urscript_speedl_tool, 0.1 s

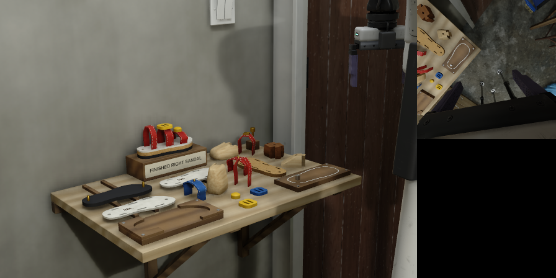R 387 238 1324, 1 100 2, 100 -1 7, 110. Base. Camera 1328, -1 27 96, 100 3 0

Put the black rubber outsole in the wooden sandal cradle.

speedl(in_tool([0.000, 0.000, 0.000, 0.00, 0.00, 0.00]), a=5)
rq_move(0)
set_base([0.003, 0.099, 0.00])
